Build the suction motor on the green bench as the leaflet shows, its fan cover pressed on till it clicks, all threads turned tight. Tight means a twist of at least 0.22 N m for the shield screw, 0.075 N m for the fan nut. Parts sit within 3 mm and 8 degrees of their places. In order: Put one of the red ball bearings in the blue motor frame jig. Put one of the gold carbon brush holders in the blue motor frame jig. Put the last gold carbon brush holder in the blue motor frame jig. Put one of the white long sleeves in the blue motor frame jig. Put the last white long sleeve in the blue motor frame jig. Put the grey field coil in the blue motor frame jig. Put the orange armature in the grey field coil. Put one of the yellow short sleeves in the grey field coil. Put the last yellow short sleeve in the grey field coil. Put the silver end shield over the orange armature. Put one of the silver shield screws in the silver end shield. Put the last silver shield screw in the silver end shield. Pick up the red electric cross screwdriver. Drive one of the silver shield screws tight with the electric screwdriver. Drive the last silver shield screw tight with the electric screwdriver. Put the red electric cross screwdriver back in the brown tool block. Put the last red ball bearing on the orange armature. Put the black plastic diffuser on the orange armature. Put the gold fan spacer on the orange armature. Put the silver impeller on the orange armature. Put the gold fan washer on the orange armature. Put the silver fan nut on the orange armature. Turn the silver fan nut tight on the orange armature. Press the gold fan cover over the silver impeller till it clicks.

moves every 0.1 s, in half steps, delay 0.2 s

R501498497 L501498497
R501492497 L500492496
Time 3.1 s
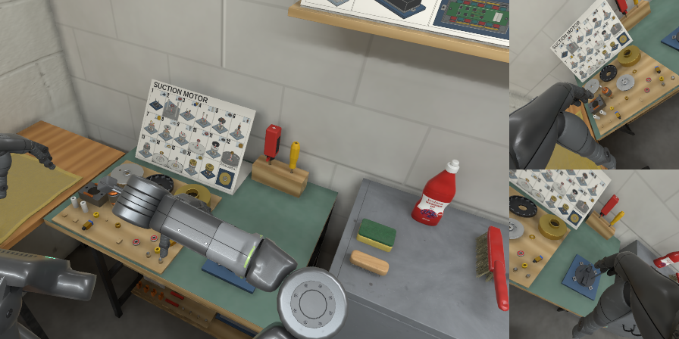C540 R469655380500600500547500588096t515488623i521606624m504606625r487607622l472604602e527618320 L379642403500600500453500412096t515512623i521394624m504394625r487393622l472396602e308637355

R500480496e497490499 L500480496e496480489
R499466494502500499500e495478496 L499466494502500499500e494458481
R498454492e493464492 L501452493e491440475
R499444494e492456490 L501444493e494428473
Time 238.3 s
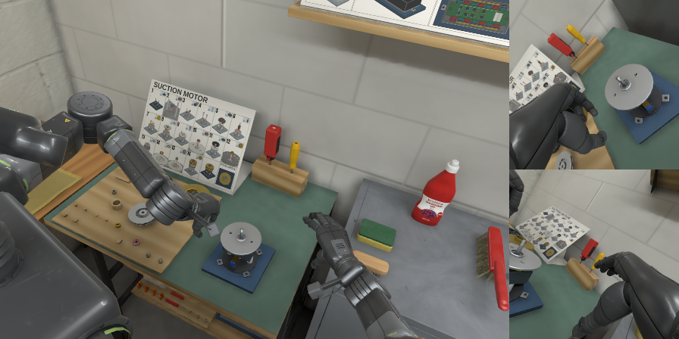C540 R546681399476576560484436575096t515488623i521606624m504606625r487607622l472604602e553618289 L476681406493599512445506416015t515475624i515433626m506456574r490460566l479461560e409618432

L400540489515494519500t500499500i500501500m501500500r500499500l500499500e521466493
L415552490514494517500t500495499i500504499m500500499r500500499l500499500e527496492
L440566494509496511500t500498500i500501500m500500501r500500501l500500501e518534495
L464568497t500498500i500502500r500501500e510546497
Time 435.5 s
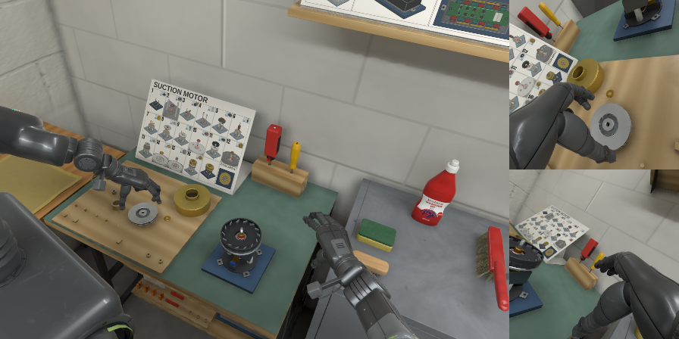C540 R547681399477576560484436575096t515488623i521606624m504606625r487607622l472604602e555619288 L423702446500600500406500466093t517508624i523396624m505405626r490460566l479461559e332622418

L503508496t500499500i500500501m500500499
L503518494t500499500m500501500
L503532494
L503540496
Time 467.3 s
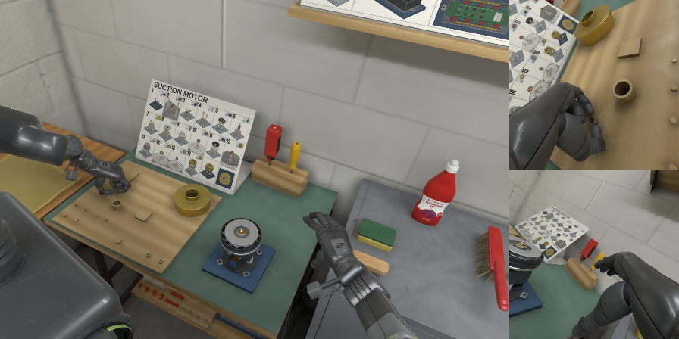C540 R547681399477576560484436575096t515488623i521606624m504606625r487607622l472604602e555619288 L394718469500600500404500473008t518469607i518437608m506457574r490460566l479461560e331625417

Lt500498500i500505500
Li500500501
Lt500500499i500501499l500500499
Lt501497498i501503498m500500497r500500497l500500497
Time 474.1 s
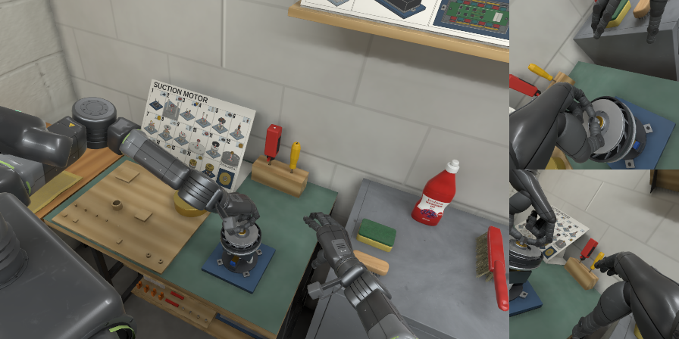C540 R547681399477576560484436575096t515488623i521606624m504606625r487607622l472604602e555619288 L502685409504600503418505443003t518466606i519442608m506455562r490457556l478458551e411622432

L497498499500442500500t501493498i502509496
L497498499500434500500t501493497
L496498497500430500500e562516468
L495500498500430500500
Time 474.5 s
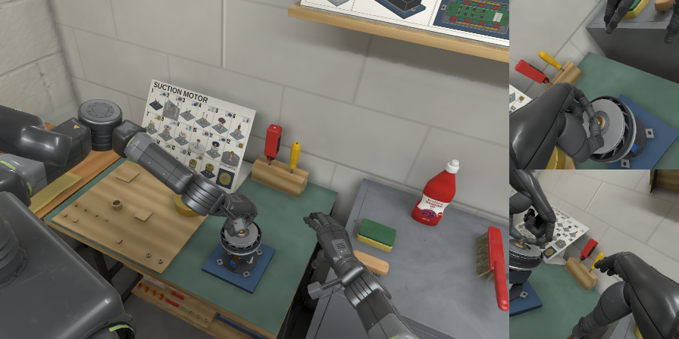C540 R547681399477576560484436575096t515488623i521606624m504606625r487607622l472604602e555619288 L501685410503600504433505426003t517466606i519442608m506455562r490457556l478458551e416622429

L496500497500434500500
L496500497501440502500e551512468
L496498497501456502500
L496498497501476502500
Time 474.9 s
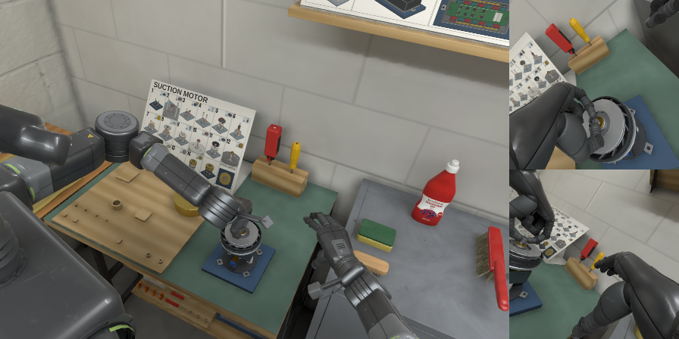C540 R547681399477576560484436575096t515488623i521606624m504606625r487607622l472604602e555619288 L501685409502600504474505404003t517466606i520443608m506455562r490457556l478458551e427626424

L497498499500504500500
L497498499500530500500
L496500502500560500500
L498500501500586500500e434478541
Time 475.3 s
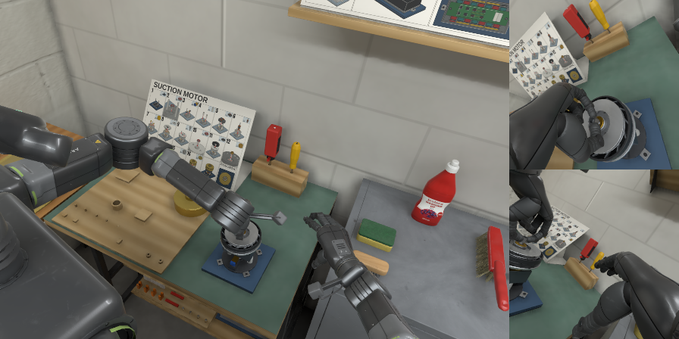C540 R547681399477576560484436575096t515488623i521606624m504606625r487607622l472604602e555619288 L501685409500600505492505400003t518466606i520443608m506455562r490457556l478458551e431627421

L499500503500604500500
L498500501499612498500e408476544
L498500501499614498500
L497500499500610500500
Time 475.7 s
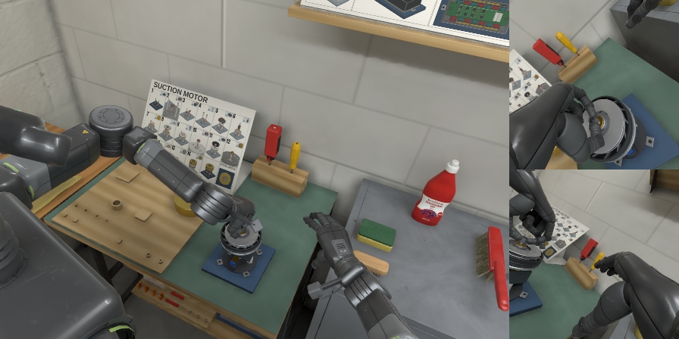C540 R547681399477576560484436575096t515488623i521606624m504606625r487607622l472604602e555619288 L502685409502600505443505418003t518466606i520443608m506455562r490457556l478458551e419623428

L500500500500594500500e455466513
L500500500497576499500
L500498500497566499500
L498498501499562498500
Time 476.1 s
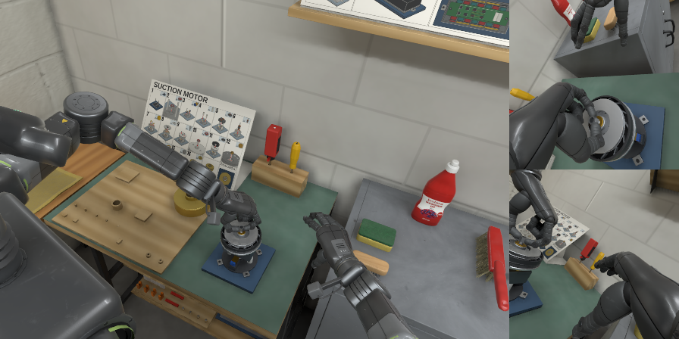C540 R547681399477576560484436575096t515488623i521606624m504606625r487607622l472604602e555619288 L502685409504600502403504478003t518466606i520443608m506455562r490457556l478458551e406618433

L499498503499560498500t502493497i500508495
L501498502499560498500
L500498500499560498500e502572499
L499498498499564498500e512584493
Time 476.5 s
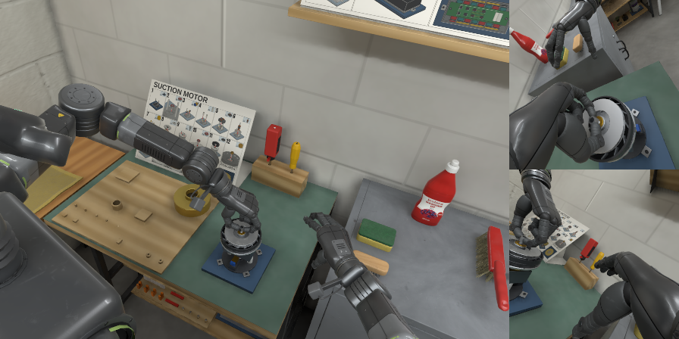C540 R547681399477576560484436575096t515488623i521606624m504606625r487607622l472604602e555619288 L502685409504600500402504521003t518466606i519443608m506455562r490457556l478458551e404615433

L496498497500576500500
L498498496502590499500
L500498496502602499500
L500498496500610500500
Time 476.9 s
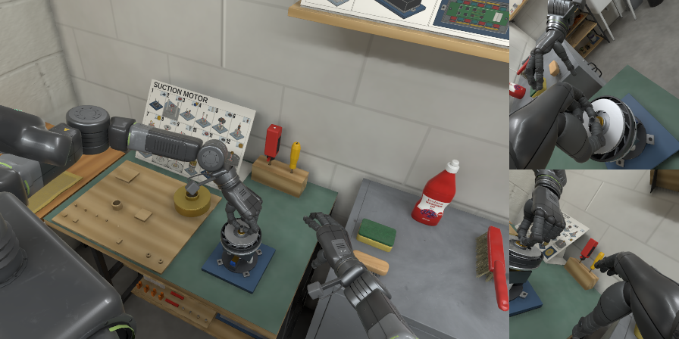C540 R547681399477576560484436575096t515488623i521606624m504606625r487607622l472604602e555619288 L502685409503600497421504562003t520466606i519443607m506455562r490457556l478458551e407629432

L498498496500604500500
L495498496500588500500e600488440
L496498497502564499500
L496498500503542501500
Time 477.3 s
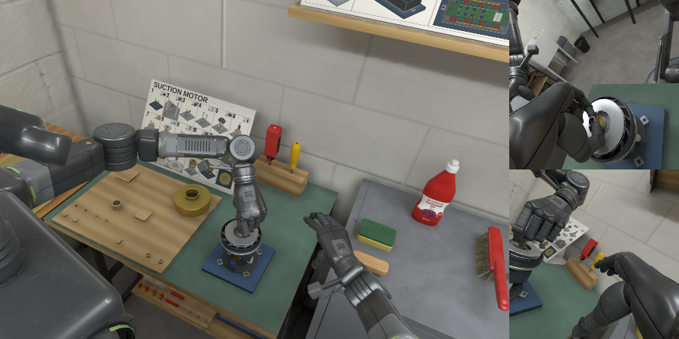C540 R547681399477576560484436575096t515488623i521606624m504606625r487607622l472604602e555619288 L503685408501600495481505598003t520466606i519443607m506455562r490457556l478458551e426633423

L496498502503522501500
hold
hold
L496498500507498501500t499494497i501507496
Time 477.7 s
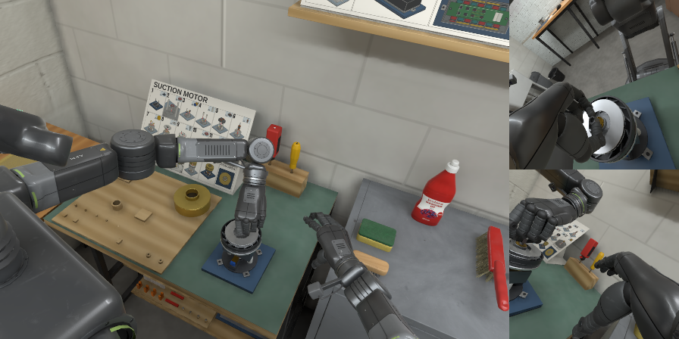C540 R547681399477576560484436575096t515488623i521606624m504606625r487607622l472604602e555619288 L502685408500600494514506599003t520466606i519443607m506455562r490457556l478458551e436631416

L494498501512490500500t500497499i501503499
L494498501509474500500t500501500i500500501
L495498503504456498500i500499500
L496500502500428500500t500502500i499498500e429502546
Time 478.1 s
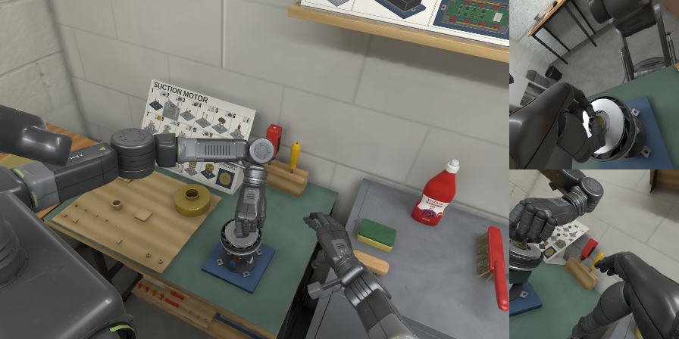C540 R547681399477576560484436575096t515488623i521606624m504606625r487607622l472604602e555619288 L502685408500600499512501599003t519467607i519443607m506455562r490457556l478458551e435631417

L497498504500406500500t501503500i500498499
L496496505500394500500t500504500i499496499
L496496502499392498500t499503500i499494500m500501505r500502504l500501504e410486543
L496496500498402496500t498501500i499494500m500502507r500501504l500501503e427464533
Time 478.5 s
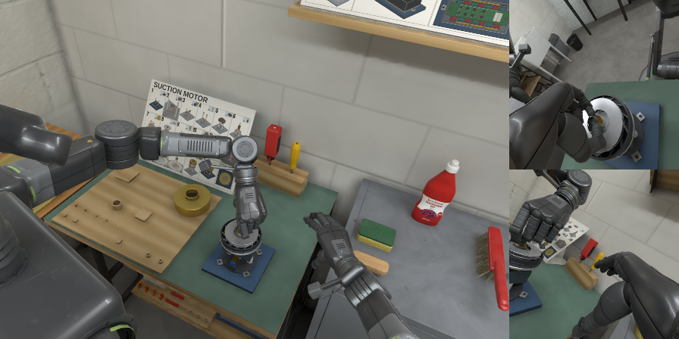C540 R547681399477576560484436575096t515488623i521606624m504606625r487607622l472604602e555619288 L502686409499600501468499595006t520469607i518441608m506455562r490457556l478458551e422631426

L497496499498410496500i499497501m500501508r500502507l501502506
L497496499499420498500t499499500m500500506r500500504l500500503e468442513
L497498499499426498500i500501500m500500505r500500503l500500503
L496498500499432498500r500500502l500500502e502440499
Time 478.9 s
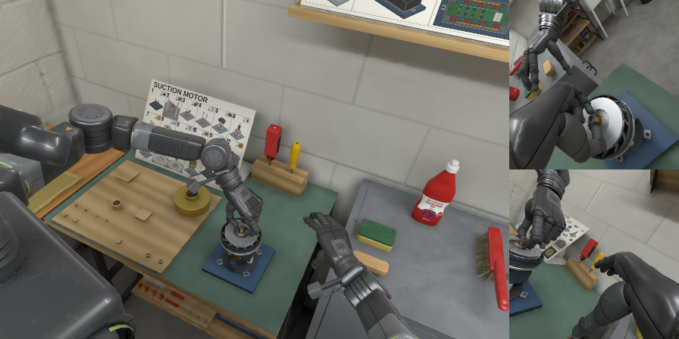C540 R547681399477576560484436575096t515488623i521606624m504606625r487607622l472604602e555619288 L502685410500600500415499553011t518472607i517434608m506457569r490459560l478460554e407625433

L496500500500434500500r500500502
L495498498500432500500
L496498500500428500500r500500501l501500501
L496496502500422500500r500501501
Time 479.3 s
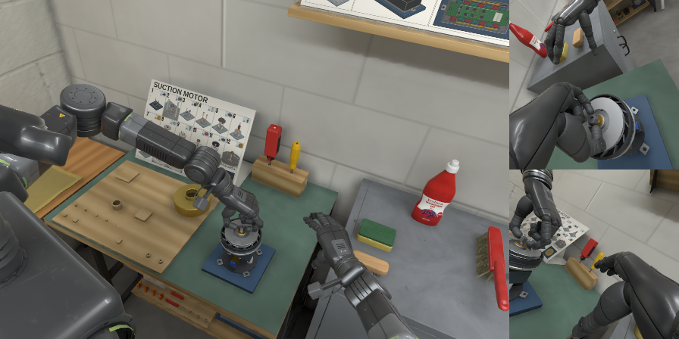C540 R547681399477576560484436575096t515488623i521606624m504606625r487607622l472604602e555619288 L502686410500600500400500507010t518471607i517435608m506457574r490459564l478460558e405614433

L496496500500410500500e541510487
L496496497500400500500r500501501l500501501
L496498497502394499500e577510469
L497500499502392499500
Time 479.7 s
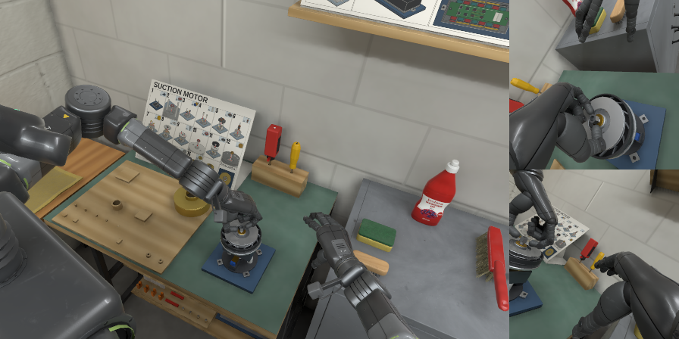C540 R547681399477576560484436575096t515488623i521606624m504606625r487607622l472604602e554619288 L501685410500600499411499455010t518471607i517435608m506457574r490460565l479460559e410615432

L496498497501394502500e585516455
L495498496499402503500
L495498496501422502500
L495500498501444502500
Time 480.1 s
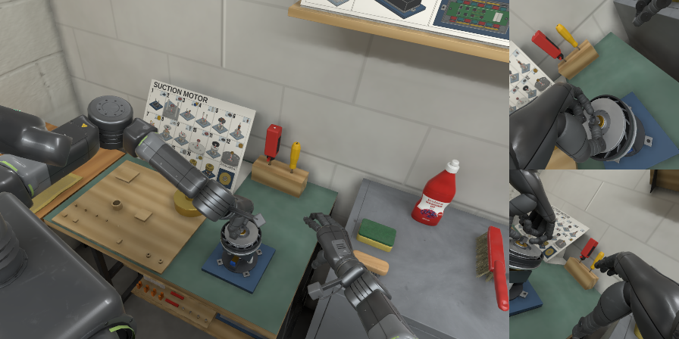C540 R547681399477576560484436575096t515488623i521606624m504606625r487607622l472604602e555619288 L501685410501600500463500407010t518471607i517435608m506457574r490460566l478461560e424617425

L496498500500466500500
L496498500498482501500
hold
hold
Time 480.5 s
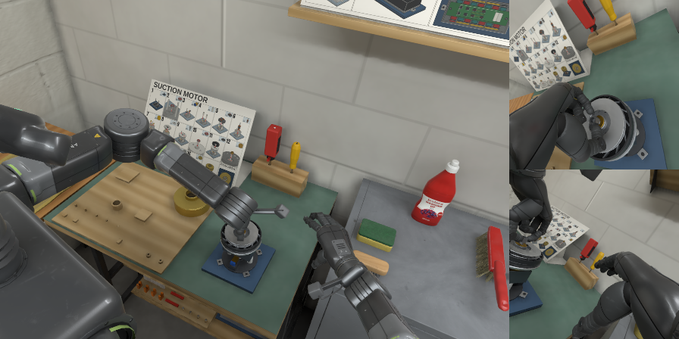C540 R547681399477576560484436575096t515488623i521606624m504606625r487607622l472604602e554619288 L501685409501600500505500400010t518471607i517435608m506457574r490460566l478461560e433621420

L497498499500506500500t500499500i500501500
L497498499500512500500t500495500i501505500
L498498501502522499500e492486507
L498498501500532500500i501505500
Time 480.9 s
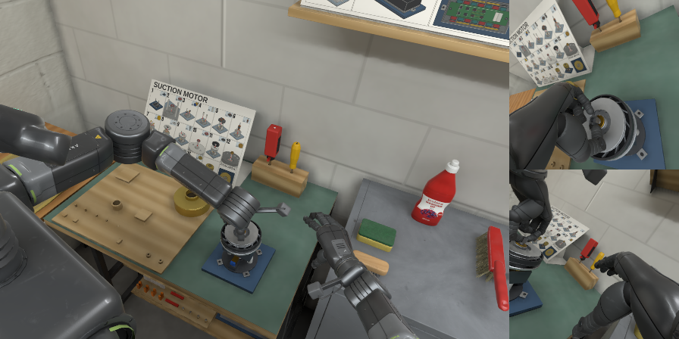C540 R547681399477576560484436575096t515488623i521606624m504606625r487607622l472604602e554619288 L501685409500600500507500400010t518471607i517435608m506457574r490460566l478461560e433621419

L498498501500550500500t500499500i501505500
L496498502500568500500t500504500i500505500
L496498502500592500500t500501499i500501499e434480538
L498498501499612498500t500497497i500503497m500500498r500499498l501499498
